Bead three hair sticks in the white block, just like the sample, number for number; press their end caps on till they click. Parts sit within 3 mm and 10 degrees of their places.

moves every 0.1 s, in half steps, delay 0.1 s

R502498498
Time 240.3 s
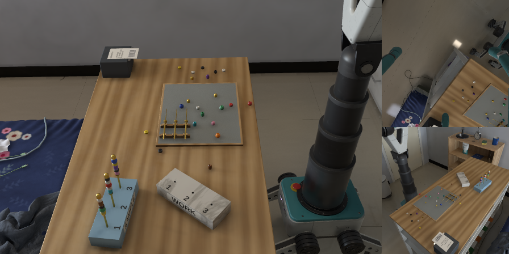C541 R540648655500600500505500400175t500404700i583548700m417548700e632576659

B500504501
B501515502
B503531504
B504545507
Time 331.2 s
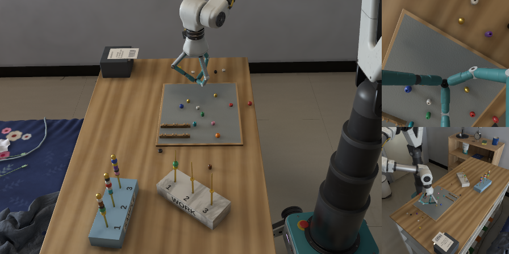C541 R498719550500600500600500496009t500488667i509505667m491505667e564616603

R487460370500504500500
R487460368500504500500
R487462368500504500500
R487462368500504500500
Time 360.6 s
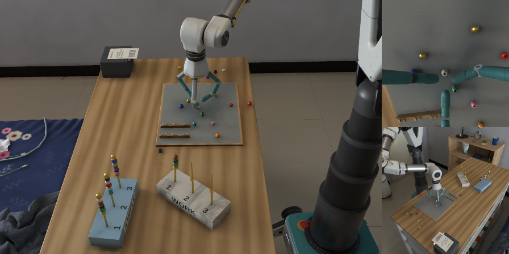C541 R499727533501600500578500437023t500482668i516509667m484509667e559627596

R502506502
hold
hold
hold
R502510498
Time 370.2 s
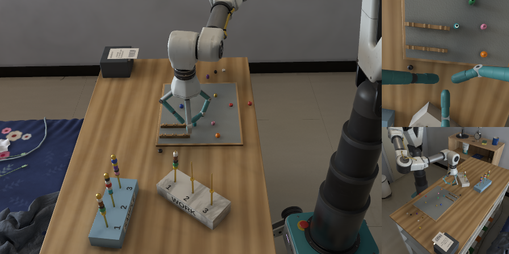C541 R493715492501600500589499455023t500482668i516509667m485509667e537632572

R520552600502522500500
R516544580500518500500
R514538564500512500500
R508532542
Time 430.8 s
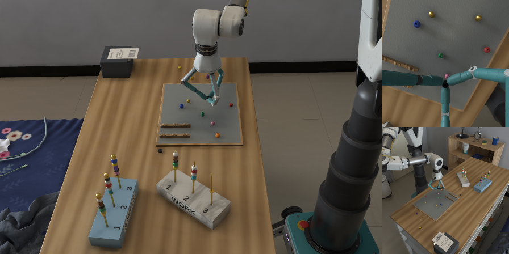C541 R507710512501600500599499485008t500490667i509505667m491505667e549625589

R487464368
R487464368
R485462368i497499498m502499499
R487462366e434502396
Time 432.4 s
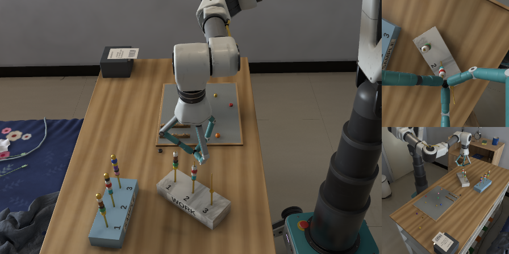C541 R498691434501600500599499485008t500490667i509505667m491506667e518625522

hold
hold
R502498498
hold
R502500498
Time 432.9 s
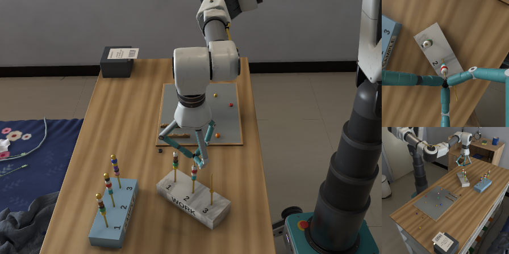C541 R498692432500600500599500485008t500490667i509505667m491506667e518625522

R500504500
R500508502
R498512504
R500512502
R500512500
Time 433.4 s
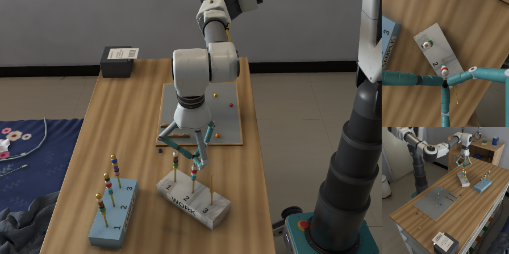C541 R497693433500600500599499485008t500490667i509505667m491506667e519626523

R502508498502500500500
R502506498
R502504498
R502506498
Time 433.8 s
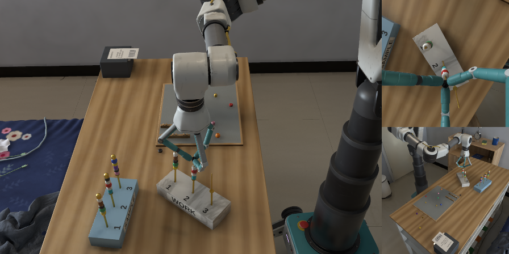C541 R497695433501600500599499485008t500490667i509505667m491506667e519627522

R502510498
R502512498
R502514498
R502512498
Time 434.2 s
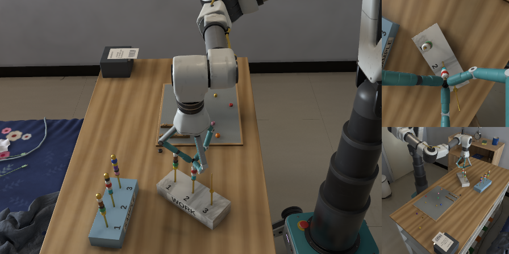C541 R497697433501600500599499485008t500490667i509505667m491506667e519628522

R504512498
R504510498
hold
R502502500
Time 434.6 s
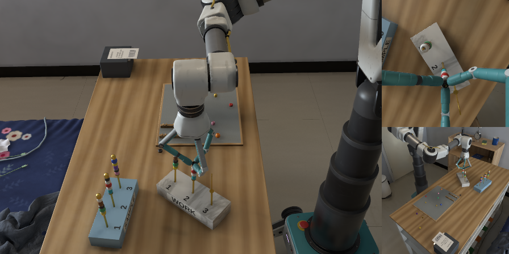C541 R497699433501600500599499485008t500490667i509505667m491506667e520629522

hold
hold
R502498498
Rt500501499i499500499
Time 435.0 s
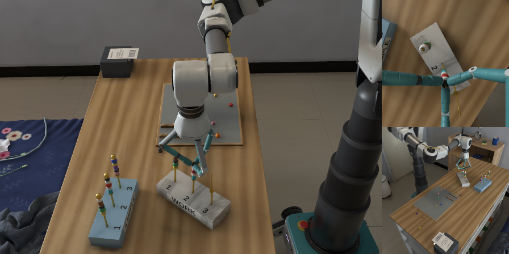C541 R497700433501600500599499485008t500490667i509505667m491506667e520629522

Rt500501500i499500500m501500500
Rt500499500i501500500m499500500
Rt500498500i501501500m498501500
Rt500497500i502501500m498501500
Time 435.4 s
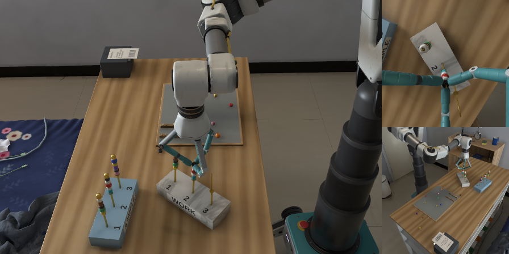C541 R497700433501600500599499485010t500488667i510506667m489506668e520629522

Rt500497500i502501500m497502500
Rt500495500i505503500m495503500
Rt500495500m496502500
Ri504502500
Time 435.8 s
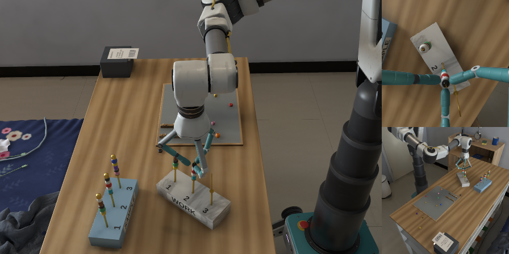C541 R497700433501600500599499485021t500483667i514508667m485509668e520629522

hold
R502490500
R504470504
R506454516
R510456536500498500500
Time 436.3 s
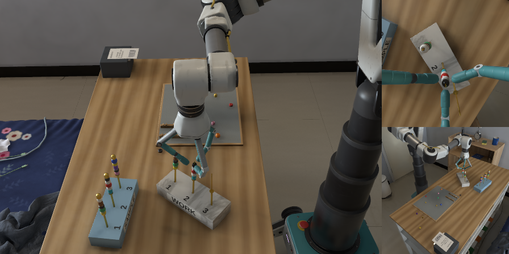C541 R497697434500600500599500485024t500482667i516509667m484509668e519627523

R514474560500496500500
R516504584500492500500
R520530602500490500500
R522546610500488500500
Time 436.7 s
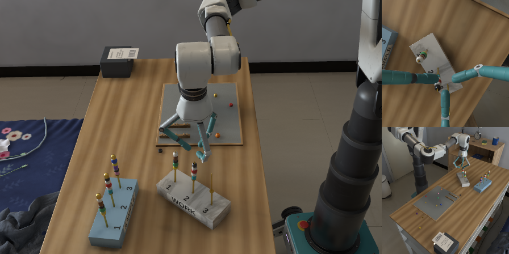C541 R499694445500600500599500487024t500482667i516509667m484509668e521628536

R524550612500488500500
R524550612502488500500
R524552612502488498500
R522552612502490498500
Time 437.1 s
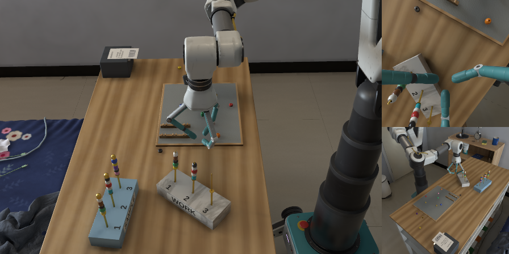C541 R503703464500600500600500495024t500482667i516509667m484509668e527631555

R522552610500490500500
R522550612500490500500e556496600
R524552612500488500500e558490596
R524550612500488500500
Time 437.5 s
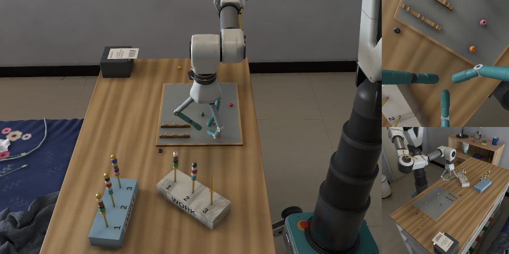C541 R507712484500600500600500501024t500481667i516509667m484509668e537631573

R524550608502490500500
R522544598502490500500
R518538582500490500500
R514532566500492500500
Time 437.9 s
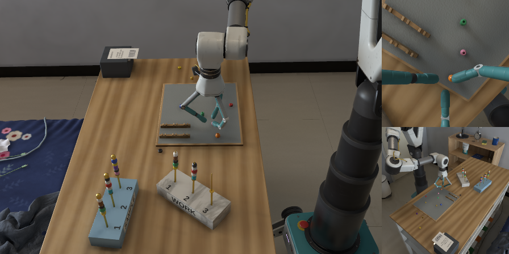C541 R510721503500600500600500507024t500481667i516509667m484509668e547629585

R510530550
R508530532
R506528518
R504516508
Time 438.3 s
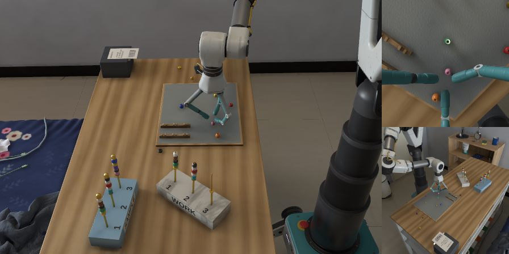C541 R512727511501600500599499510024t500481667i516509667m484509668e551629589

R502506504
hold
hold
hold
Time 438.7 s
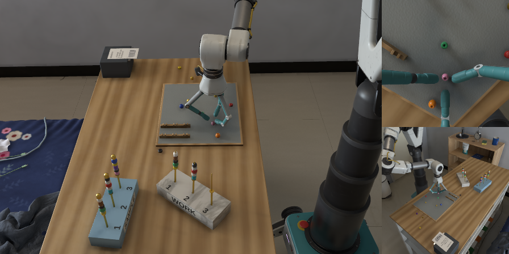C541 R512728512500600500599500510024t500481667i516509667m484509668e552629590

R502510498
R502522498
R502530498
R502526498
R502516500
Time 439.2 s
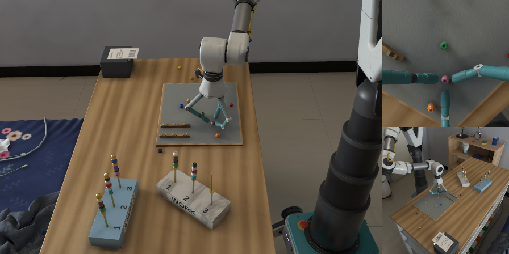C541 R512732512501600500599499510024t500481667i516509667m484509668e552631589

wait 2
R502498498
hold
Rt500502500i498499500m503499500
Rt500505500i496498500m505497500
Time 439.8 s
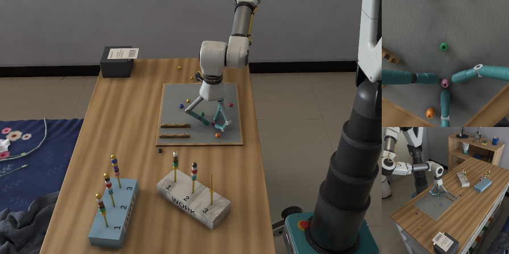C541 R512734512500600500599500510023t500482667i516509667m485509668e552632589

Ri496498500
Rt500505500i496498500m504497500
Rt500505500i496498500m504497500
Rt500505500i496497500m504498500
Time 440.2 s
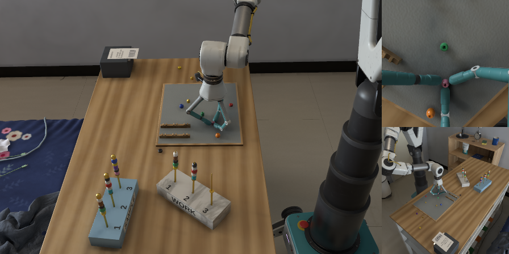C541 R512734512500600500599500510010t500489667i511506667m490505668e552632589

Rt500501500i496497500m505498500
Rt500501499i498499498m503499498
Rt500502498i497499497m503498497
R502496498
R502490496i497499499
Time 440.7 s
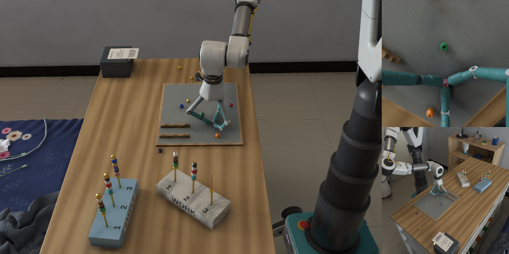C541 R512734512500600500599500510008t500490667i510506667m492505667e552632589

R502472482i498499499m502499499
R500456464
R498444434500504500500
R496440408500508500500
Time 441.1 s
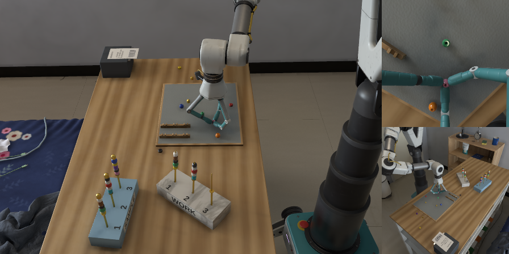C541 R512729509500600500600500510008t500490667i510506667m491504667e549631587

R498440388500510500500
R498442382502510500500
R498442380502510500500
R498444380500510500500
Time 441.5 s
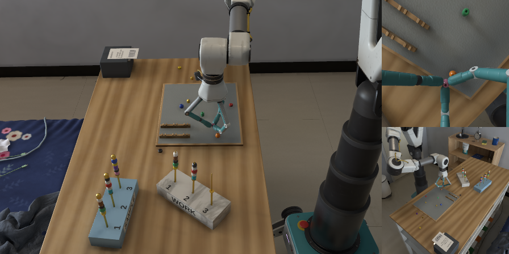C541 R511719490500600500600500504008t500490667i510506667m491504667e539634573

R498444380500510500500e442498410
R497444380500510500500
R498444382500510500500
R498444382500510500500
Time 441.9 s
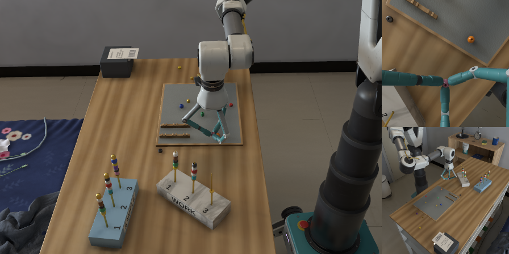C541 R510710470500600501600500498008t500490667i510506667m491504667e529633556

R498444382500510500500
R497442380500510500500
R498444380500510500500
R500444382498510500500
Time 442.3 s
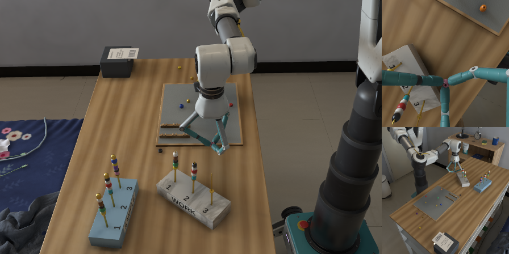C541 R509701449501600501600499492008t500490667i510506667m491504667e522632537

R500446386498510502500
R500450394498508502500
R500458410500508502500
R500470428500506500500
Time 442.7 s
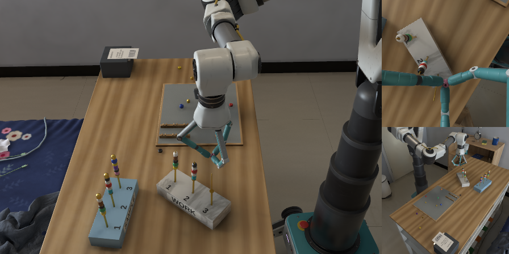C541 R509692430500600500599500487008t500490667i510506667m491504667e519628519

R500486448
R500498464
R500502480
R502502490
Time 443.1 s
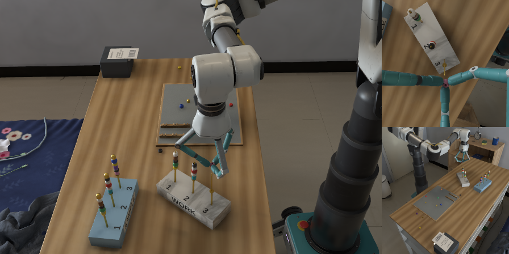C541 R508690421501600500599499484008t500490667i510506667m491504667e519627511

hold
hold
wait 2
R502502500
R502506502
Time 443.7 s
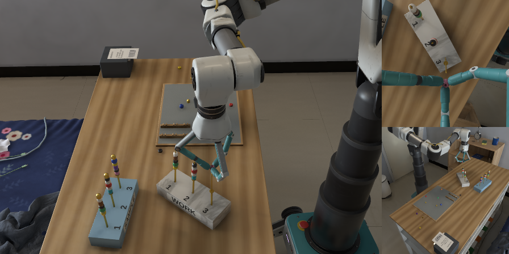C541 R508690421500600500599500485008t500490667i510506667m491504667e519627511

R502510504
R500512504
R500512504
R500512504
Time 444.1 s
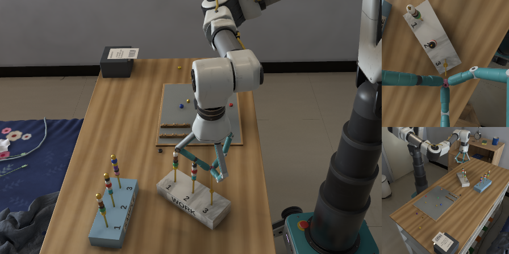C541 R508692422500600500599500485008t500490667i510506667m491504667e520628512

R502510502
R502510500
R502510500
R502510498
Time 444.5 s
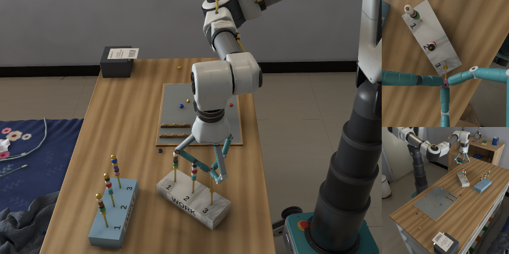C541 R508694422500600500599500485008t500490667i510506667m491504667e520629513

R502508498
R504506498
R504508498
R504510500
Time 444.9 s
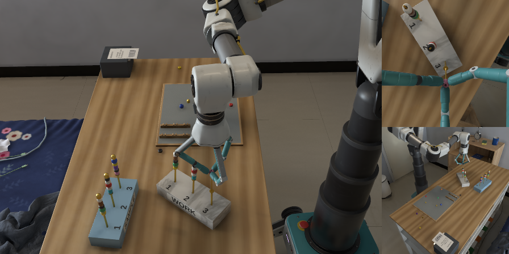C541 R508696422500600500599500485008t500490667i510506667m491504667e520630513

R502512500
R502512498
R504512498
R504512498
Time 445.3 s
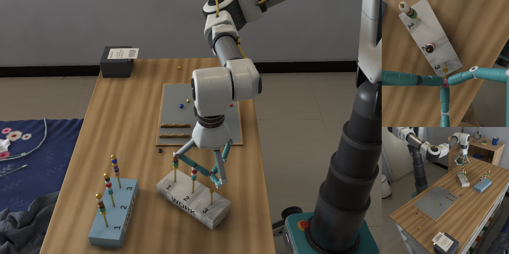C541 R508698422501600500599500485008t500490667i510506667m491504667e521631513

R504512498
R504512498
R504512498
R504514498
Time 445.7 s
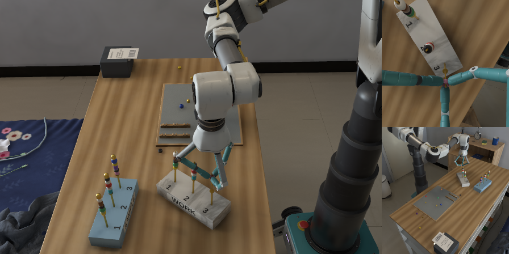C541 R509701422501600500599499485008t500490667i510506667m491504667e521632513

R502514500
R504514500
R504512500
R504512498
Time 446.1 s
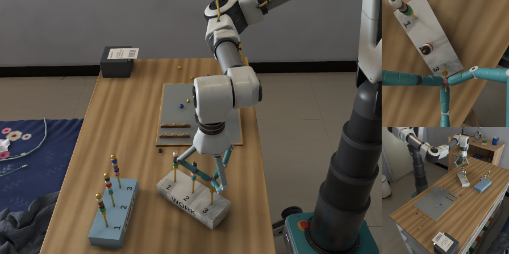C541 R509703423500600500599500485008t500490667i510506667m491504667e522633513

R502512498
R502512498
R502512498
R504512498
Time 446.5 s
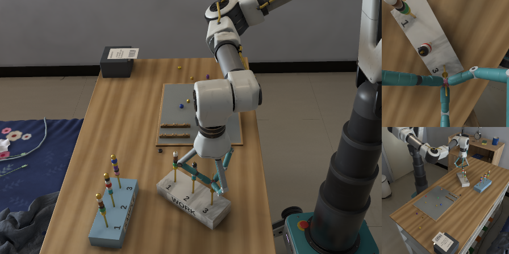C541 R509706422501600500599499485008t500490667i510506667m491504667e522634513

R504512498
R504512498
R504512498
R504514498
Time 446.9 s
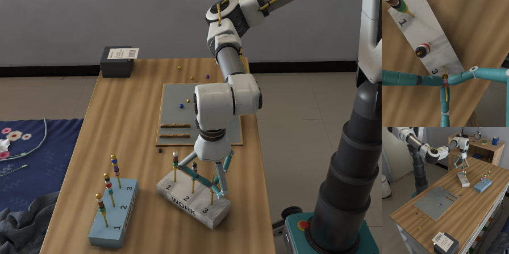C541 R509708422500600500599500485008t500490667i510506667m491504667e523635513

R504514500t500501500i498498499m503500499
R504514500
R502512500
R502508498
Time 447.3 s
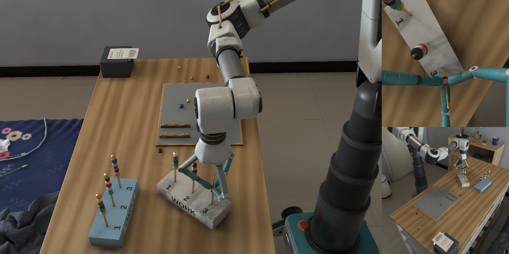C541 R509711423501600500599499485008t500489667i510505667m492505667e523637513

hold
hold
hold
Ri498499499m501499499
Rt500501500i499500500m501500500
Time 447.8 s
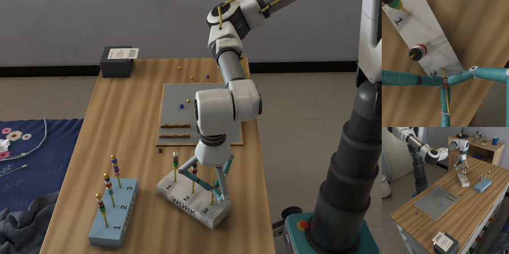C541 R509711422501600500599499485008t500489667i510505667m492505667e523637513

Rt500499500i501500500m499500500
Rt500498500i502501500m499501500
Rt500497500i502501500m498501500
Rt500497500i502502500m497502500
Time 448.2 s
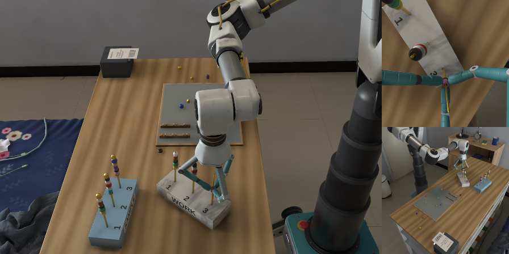C541 R509711422501600500599500485011t500488667i512506667m491506668e523637513

Rt500494500i504503500m494504500
Rm495503500
Rt500497500
hold
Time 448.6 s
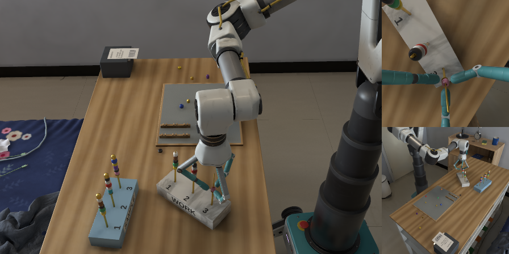C541 R509711422500600500599500485023t500482668i516509668m485509668e523637513

R502490498
R502466498
R502434498
R502404498
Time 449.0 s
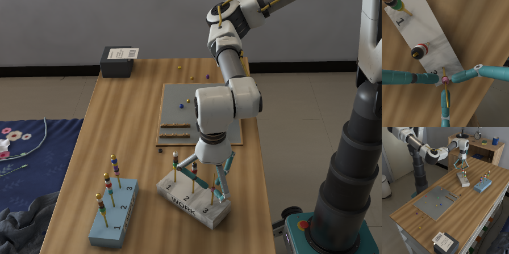C541 R509707422500600500599500484023t500482668i516509668m485509668e522635513

R502386502
R494380512
R482394528502504500500
R464422554502510500500
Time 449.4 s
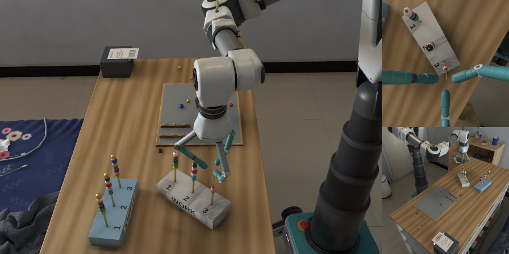C541 R508688424500600500599500484024t500482668i516509668m485509668e519626515

R450452578500516498500
R438476596500520498500
R434492602500520500500
R432506604502520500500
